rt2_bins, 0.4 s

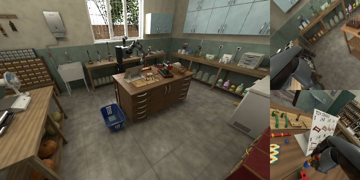R 226 -517 190, -2 -4 -100, -84 -54 3, 4, tips 16 37 122, 25 60 125, 6 56 124, -14 43 56. L 618 175 410, 0 0 -100, -100 0 0, 96, tips 17 13 122, 29 -106 123, 6 -107 125, -18 -107 121. Base. Camera -999 -2328 895, 41 74 -53, 87 -50 -2

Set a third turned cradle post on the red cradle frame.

0 119 149 93 126 128 119 255 127 119 135 128 132 130 128 133 131 128 128 128 128 128 128 128 128 128 0 128 128 128 128 128 128 128 128 128 128 128 128 128 128 128
